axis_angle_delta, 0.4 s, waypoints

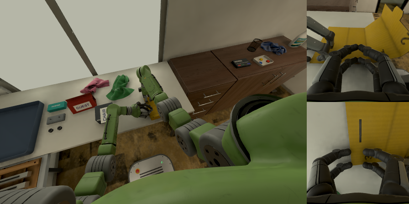R 577 -122 5, -14 0 -99, -99 -1 14, 24, tips 18 -22 132, 18 19 130, -18 19 130, -18 -22 132. L 463 -110 28, 0 -87 -49, -100 0 0, 0, tips 18 7 145, 18 -6 146, -18 -6 144, -18 7 144. Base. Head -18 58. Camera 98 -21 754, 50 -16 -85, -30 -95 0

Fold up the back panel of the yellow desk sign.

right position: -1.1 0.0 3.0; rotation: 0.01 -1.00 0.04 3.2; gripper: 1.0; thumb: 0.0 0.4 -0.1; index: 0.0 0.0 -0.1; middle: 0.0 -0.1 -0.1; ring: 0.0 0.3 -0.1
left position: -0.3 0.1 -0.9; rotation: 0.84 0.51 -0.18 0.7; thumb: 0.0 -0.3 -0.1; index: 0.0 0.4 -0.2; middle: 0.0 -0.1 0.1; ring: 0.0 0.0 0.0
base: 0.0 0.0 0.0
